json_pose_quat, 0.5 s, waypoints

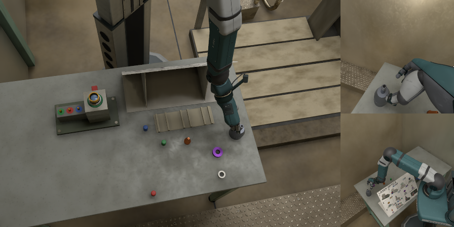R 632 -135 135, 30 30 -91, 70 -72 0, 34, tips 15 13 124, 15 81 125, 6 44 74. Base. Camera 647 -678 1296, -18 32 -93, 75 65 8
{"arm": {"position": [0.632, -0.135, 0.135], "rotation": [0.082, -0.904, -0.368, -0.200], "gripper": 0.034, "thumb": [0.015, 0.013, 0.124], "index": [0.015, 0.081, 0.125], "middle": [0.006, 0.044, 0.074]}, "base": [0.000, 0.000, 0.000]}

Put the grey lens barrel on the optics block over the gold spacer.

{"arm": {"position": [0.647, -0.122, 0.103], "rotation": [0.084, -0.899, -0.380, -0.200], "gripper": 0.027, "thumb": [0.015, 0.018, 0.124], "index": [0.015, 0.074, 0.125]}}
